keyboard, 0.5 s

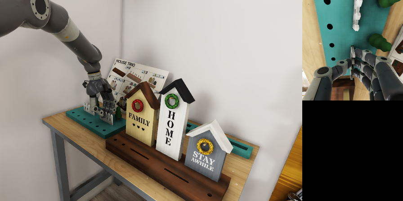R -197 422 836, 21 98 0, 59 -13 80, 0, tips 0 -13 175, 30 11 178, 0 10 178, -30 10 177. Base. Camera 492, 3 38 93, 100 -8 0

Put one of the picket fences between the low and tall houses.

> d8 r26 s36 i1
